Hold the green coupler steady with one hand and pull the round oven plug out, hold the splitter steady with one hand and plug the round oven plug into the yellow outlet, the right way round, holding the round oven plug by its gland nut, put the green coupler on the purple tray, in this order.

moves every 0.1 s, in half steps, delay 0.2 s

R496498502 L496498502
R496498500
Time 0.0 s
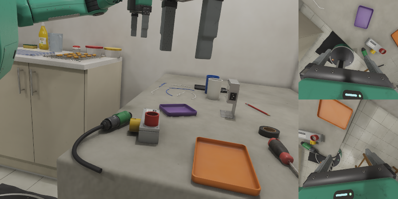C516 R514505346500600500536500407110e434453298 L490502474499600500536500407110e433468544

R494502498
R488508494500502502500 L498498500
R482518490502504502500
R476526488502504504500
R472534487504502504500
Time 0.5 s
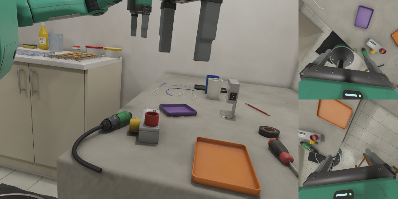C516 R513507346500600500536500407110e434455297 L490502474499600500536500407110e433468544

R466542491504502506500e488542480
R462550495504502508500
R460556503504502508500
R458562515506498508500e500574482
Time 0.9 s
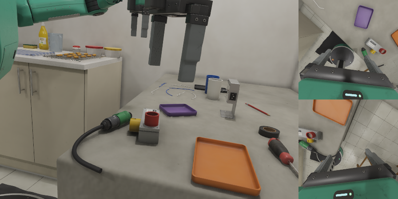C516 R508514343496600503534504406110e431464292 L490502473499600500536500407110e433468544

R458564527506496508500e506582486
R457566541506492508500e516586494
R457562555506488508500e522590498
R457558571506486506500e530600509
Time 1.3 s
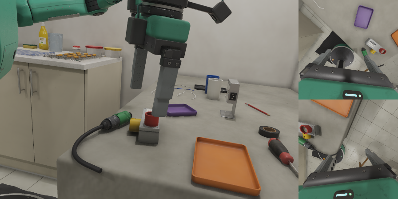C516 R500527346490599507534510407110e430477288 L490502474499600500536500407110e433468544

R459552581506482504500e540598517
R460544589504478502500e548594527
R462532597504476500500e557580537
R462524601502474498500e561572543
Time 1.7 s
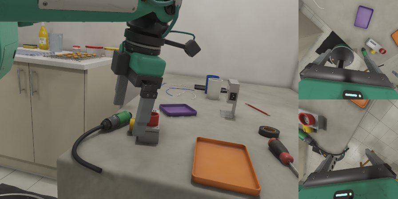C516 R492541360484598510543515411110e435495289 L490502474499600500536500407110e433468544

R462516599500474494500e565558551
R462508595500472492500e563544551
R462500587500472490500e563532557
R463496579498474490500e561524557
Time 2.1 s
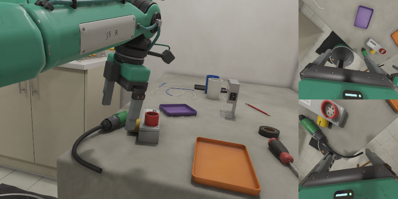C516 R485547381484598508559516421110e447510298 L490502474499600500536500407110e433468544

R467494571498476490500e557514555
R469492561498478488500e551508555
R471490551496480488500e545502547
R473490542496482490500e539498543
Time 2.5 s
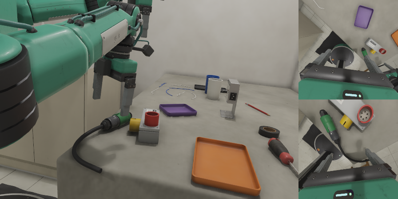C516 R478547398490599504574510434110e460515309 L490502474499600500536500407110e433468544

R479490534498486492500e531496535
R486492524498490494500e524496526
R490494516500494496500
R492496508500496498500
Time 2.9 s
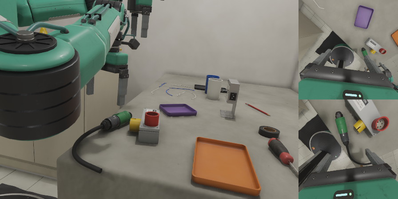C516 R473545407498600500583502444110e468515318 L490503474499600500536500407110e433468544

hold
hold
hold
hold
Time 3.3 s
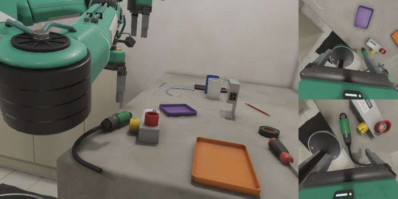C516 R472544409500600500584500446110e470514320 L490502474499600500536500407110e433468544

hold
R496496502
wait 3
R496508502500500500460e498496498 L496506494498498502460e502500496
R496520502500500500460e496494494 L494518486496494504460e502496494
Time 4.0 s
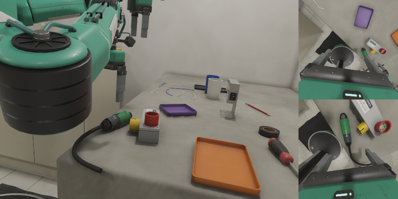C516 R472544409500600500584500446110e470514320 L490502474499600500536500407110e433468544

R498534500500500498460e494494490 L493536470492486508464e508500486
R498542500500500498474e492502492 L493550456490480512500e516520480
R498538500500500500500 L493566444486474516500e524542474
R498528502 L491576436484472518500
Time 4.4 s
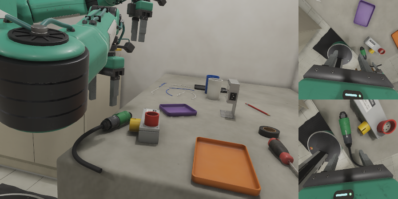C516 R471550409500600500584500446058e470513319 L489508469495600496542499409064e433467543

R498514502 L491580434484470520500
L491576432484470520500
L491578432484470518500
L491578432482472518500
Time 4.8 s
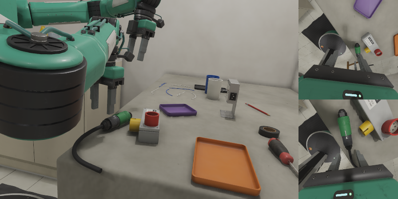C516 R472555409500600500584500446050e469515318 L488524455483597483561497420064e438477537

L493582436484472518500
L495586438484474516500
L495582446486476514500
L495572456490480512500
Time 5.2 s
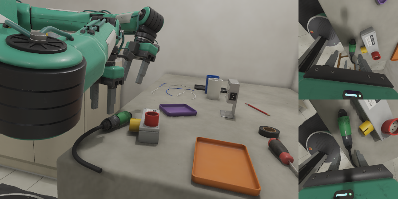C516 R471555409500600500584500446050e468515318 L486541441475592468576498435064e442492532

L497550472492486508500
L496530482494492504500
L496512492
hold
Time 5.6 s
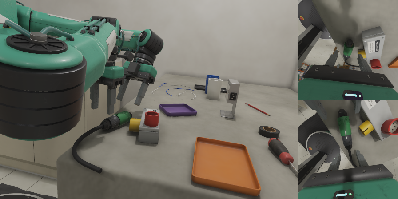C516 R472555409500600500584500446050e468515318 L486555432473587458584500445064e442504528

hold
L498498502
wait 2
L496496502
hold
L496496502
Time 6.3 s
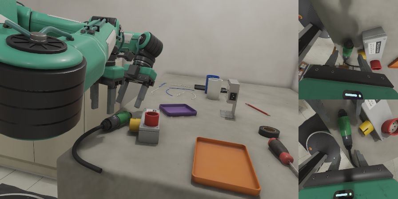C516 R471555409500600500584500446050e468515318 L486556432473587458584500446064e442506528

hold
hold
R500506504 L496506502
R502514506 L494514500
R504528508 L492528496
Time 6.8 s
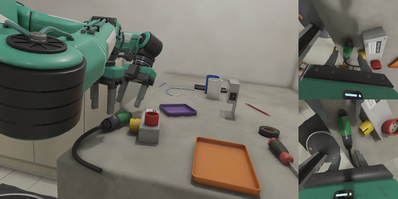C516 R472555409500600500584500446050e468515318 L486556432473587458584500446064e442505528

R506540508 L490538492
R504548506500502500500 L486544488
R502546504 L486540484
R498534502 L488530486
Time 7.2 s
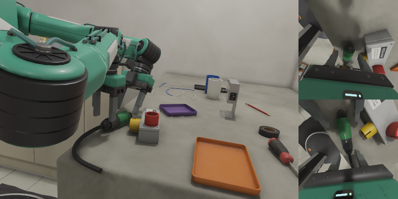C516 R473564411500600500584500446050e468519319 L484564430473586458584500446064e442510527

R496522500 L492520492
R498510500 L494508498
hold
hold
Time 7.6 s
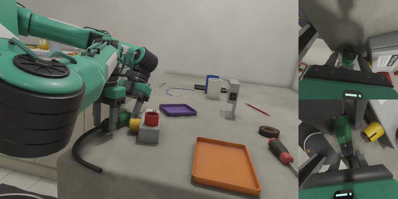C516 R473569411500600500584500446050e467521319 L482569428473586458584500446064e442513526

R498496502500500500460 L498498502500500500460
R498498502500500500460 L498498502500500500460
R498498502500500500460 L498496500500500500460
L496498500500500500461
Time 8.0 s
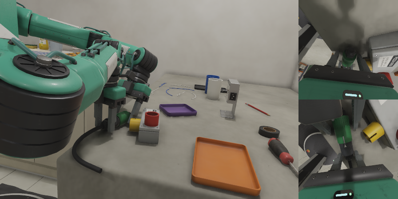C516 R473569411500600500584500446031e467521319 L482569428473586458584500446048e442513526

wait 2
R496498498
R494498494
R490498488
R486498482
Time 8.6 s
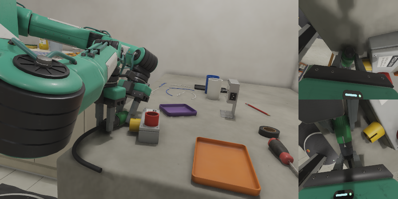C516 R473569411499600500584500446029e467521319 L482569428473587458584500446039e442513526

R482498478
R481496472498500500500 L504498512
R477498466
R473498459
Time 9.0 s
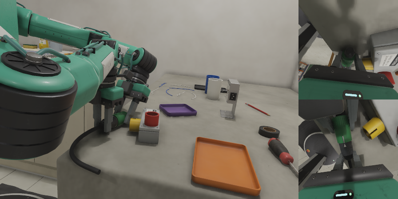C516 R472569409500600501584500446029e465520316 L481569426472586457584500446039e442513525

R475498466
R486496482
hold
hold
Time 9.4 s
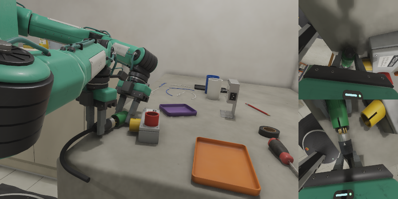C516 R468569402500600500584500446029e461517310 L482569428473586458584500446039e442513526

hold
R496496502500504500500 L498496508
R494492504500508500500 L498496518e498494510
R492488506500516498500 L497496532e494492522
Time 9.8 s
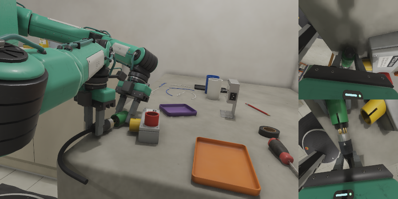C516 R467569401500600500584500446029e460517309 L482569428473586458584500446039e442513526

R492486508500524498500 L497498542
R490486510500530498500 L495500538
R490488512502534498500 L496502524500500500525
R492490512502536498500 L498502510
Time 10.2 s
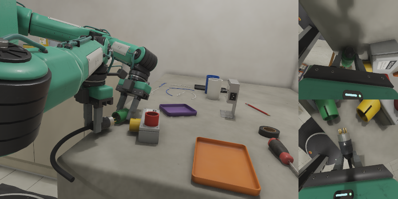C516 R466567403500600500576500435029e461517310 L482569435473587458584500446039e440511530

R492492512500536500500 L498500504
R494494514500536500500
R494494516502536498500 L498496502
R496496516502536498500e512506518 L500490506
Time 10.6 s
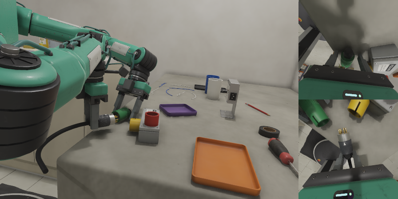C516 R465565405501600500556500417029e462518312 L482569437473587458584500446064e439512533

R496498518500534498500 L502482508
R500500518500536500500 L508466514
R502502520502536500500 L514452518498498500516
R502504520502536498500 L520440516496494502500
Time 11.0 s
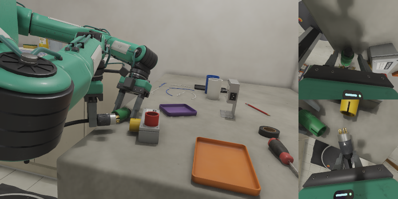C516 R464565408503600500533499406029e465520316 L483567438473587458584500446064e439511533

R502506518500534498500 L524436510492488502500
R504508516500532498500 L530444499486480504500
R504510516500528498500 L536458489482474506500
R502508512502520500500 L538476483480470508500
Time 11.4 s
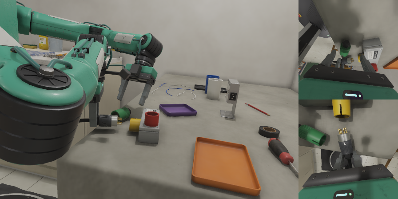C516 R466567412504600500508500400029e467524320 L488555441475584453588499452080e439506535

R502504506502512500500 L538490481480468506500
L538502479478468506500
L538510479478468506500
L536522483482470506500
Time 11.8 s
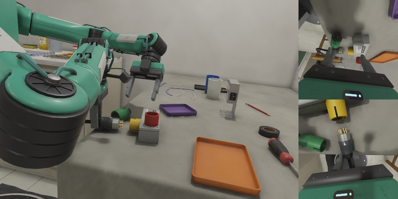C516 R467569414504600501494501400029e467526322 L497551437483576437596498472080e439509536

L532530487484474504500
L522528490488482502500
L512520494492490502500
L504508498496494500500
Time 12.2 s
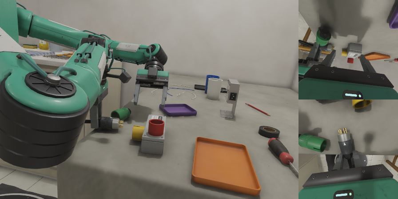C516 R466569414504600501495501400029e467526322 L504556433494566425600500492080e437517535

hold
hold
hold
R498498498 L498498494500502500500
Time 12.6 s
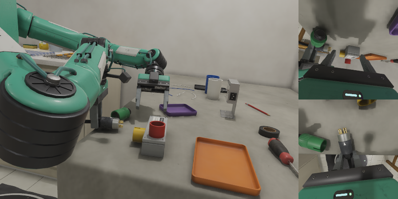C516 R466569414504600501495501400029e467526322 L506558433497564423600500496080e436520535

R500498492498502500500 L500498486
R502496480498504500500 L504496474500504500500
R507496468500504500500 L509496464500504498500
R509498460500506500500 L509496452500506498500
R509498456500506500500 L511498448500506500500
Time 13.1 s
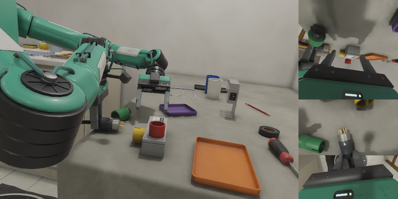C516 R467569412504600500493500400029e466526320 L506558430495564423600500494080e438520532

R507498460500506500500 L511498450500506500500
R507498464 L509498458
R504498476500504500500 L505498470500502500500
R502496486 L502498482500502500500
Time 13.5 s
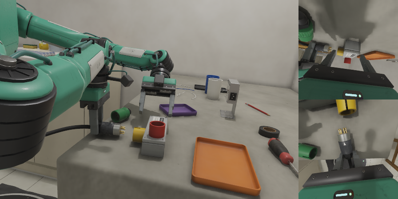C516 R469569403504600500489501401029e460520311 L509558419492564424599500490080e441520520

R500496494
hold
hold
hold
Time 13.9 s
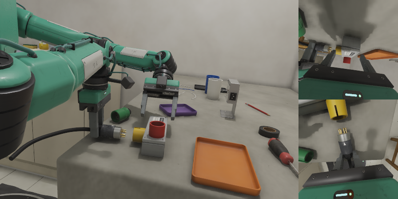C516 R470569399504600500488501401029e457518307 L510558414491564424599500488080e443519515

L498502496
R502498500 L496506490
R506498500 L494516480
R506498500 L495522472
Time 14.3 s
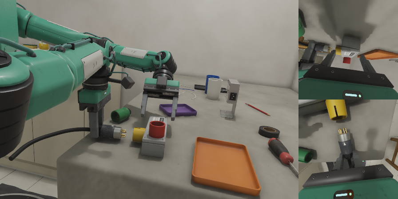C516 R470569399504600500488501401029e457518307 L510559413491564424599500488080e443520514

R504498500498498498500 L495526468500498500500
R502498500 L495524468
R500496502 L494518476
L494510486
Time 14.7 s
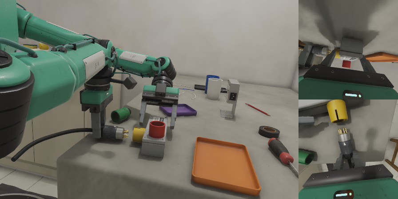C516 R472569399505600500488500401029e457518307 L510564408491564424599500489080e443522510

L496504496
L498500500
hold
R498498500 L496498500500500498460
